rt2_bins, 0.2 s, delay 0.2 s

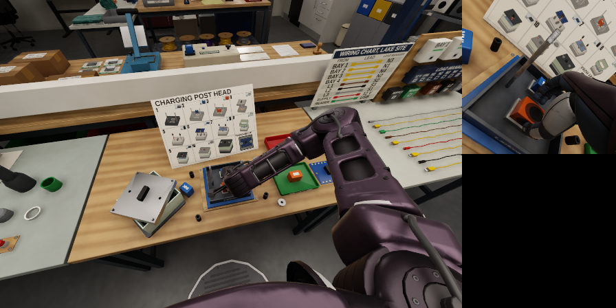R 433 -74 64, 0 0 -100, 100 0 0, 39, tips 13 13 104, 20 65 105, 5 65 105, -8 34 56, -18 33 50. Base. Head -13 52. Camera 125 -19 642, 61 -14 -78, -22 -98 0

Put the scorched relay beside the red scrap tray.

0 128 128 126 128 128 128 170 128 130 128 128 125 128 128 126 128 128 128 128 128 128 128 128 128 128 128 128
